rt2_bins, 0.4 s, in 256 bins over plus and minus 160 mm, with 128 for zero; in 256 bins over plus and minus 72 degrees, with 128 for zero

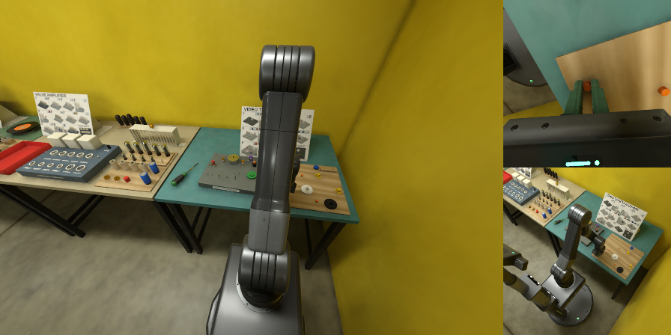R 411 -68 864, 0 0 -100, 97 -23 0, 12. Base. Head 8 43. Camera -87 11 1527, 72 10 -69, 14 -99 0

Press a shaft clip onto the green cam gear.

0 142 148 158 128 128 128 254 128 128 128 128 128
